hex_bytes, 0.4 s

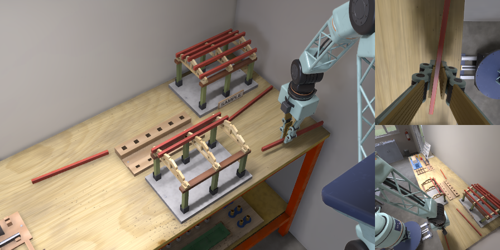R 421 1331 1128, 0 100 1, 48 1 -87, 8. Base. Camera 1379, 2 75 66, 100 -3 0

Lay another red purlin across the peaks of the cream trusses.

7EB7FB33F800800800FFF800800800
